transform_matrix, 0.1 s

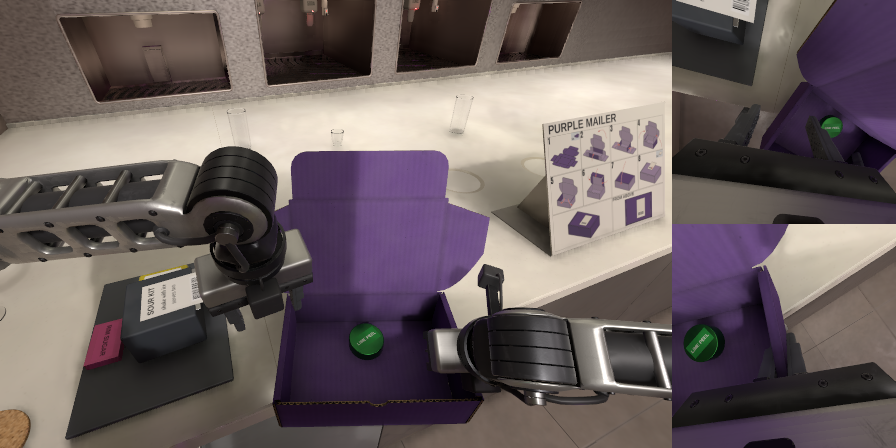R 373 -174 69, 49 0 -87, 0 -100 0, 9. L 376 84 170, 20 4 -98, 38 -92 4, 65. Base. Head -1 38. Camera 126 -1 509, 79 -1 -62, -2 -100 0
right matrix: 0.873 0.000 0.487 0.373 -0.002 -1.000 0.004 -0.174 0.487 -0.005 -0.873 0.069; gripper: 0.009
left matrix: 0.902 0.382 0.202 0.376 0.381 -0.923 0.043 0.084 0.203 0.038 -0.978 0.170; gripper: 0.065
base: 0.000 0.000 0.000
head: -0.016 0.667

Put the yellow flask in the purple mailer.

right matrix: 0.872 0.000 0.489 0.373 -0.004 -1.000 0.007 -0.174 0.489 -0.008 -0.872 0.070; gripper: 0.000
left matrix: 0.832 0.530 0.166 0.371 0.524 -0.848 0.083 0.138 0.185 0.018 -0.983 0.168
